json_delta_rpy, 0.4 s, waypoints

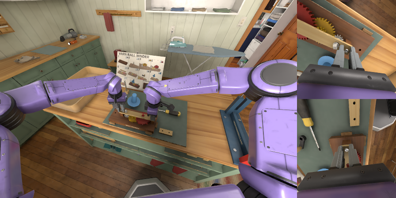R 456 -72 100, 2 -2 -100, -95 30 -3, 17. L 535 120 101, -1 -1 -100, 9 100 -1, 17. Base. Head -6 46. Camera 130 -9 593, 69 -7 -72, -11 -99 0

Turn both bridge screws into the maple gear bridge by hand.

{"right": {"position": {"x": 0.0, "y": 0.0, "z": 0.1}, "rotation": {"roll": 0.0, "pitch": 0.0, "yaw": 24.4}}, "left": {"position": {"x": 0.0, "y": -0.2, "z": 0.0}, "rotation": {"roll": 0.0, "pitch": 0.0, "yaw": 25.3}}, "base": {"forward": 0.2, "left": 0.0, "turn_left": 0.0}}
